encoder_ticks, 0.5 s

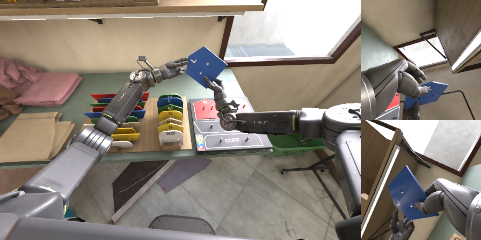R joints 82 34 -120 91 -62 -64 -111, 627 -61 246, 37 85 38, 90 -43 8, 0, tips 15 34 104, 18 45 106, 5 43 104, -11 38 101, -23 40 92. L joints 50 18 -34 64 -53 43 -146, 661 20 291, -16 -91 38, -93 27 26, 15, tips 13 -25 105, 20 -52 106, 6 -53 105, -8 -34 50, -19 -34 45. Torso joints 719. Base. Head 4 51. Camera 131 5 583, 62 5 -78, 8 -100 0
2985,2433,683,3082,1343,1321,781,0,15,34,104,18,45,106,5,43,104,-11,38,101,-23,40,92,2615,2248,1664,2772,1446,2539,385,15,13,-25,105,20,-52,106,6,-53,105,-8,-34,50,-19,-34,45,719,0,0,2048,2098,2628

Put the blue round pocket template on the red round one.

2980,2442,692,3101,1389,1348,792,0,18,68,83,15,19,92,5,35,100,-9,34,100,-23,41,92,2621,2348,1633,2792,1384,2616,341,15,13,-26,105,20,-53,105,6,-52,106,-8,-34,55,-18,-33,49,719,0,0,2048,2099,2628
